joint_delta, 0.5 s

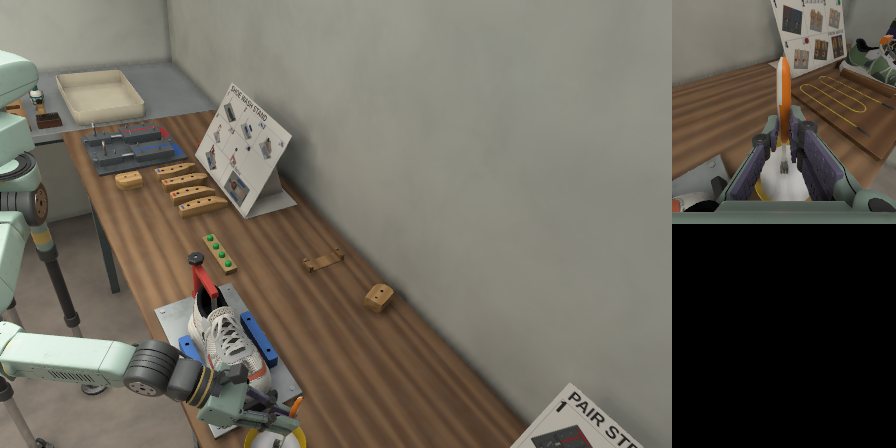R joints 64 86 -77 71 -90 36 -10, 989 -260 140, 89 18 -43, 20 -98 0, 12. Torso joints 603. Base. Camera 1090 -679 916, -13 78 -61, 96 25 13

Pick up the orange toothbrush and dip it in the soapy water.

R498479501480511494462488 B500500500
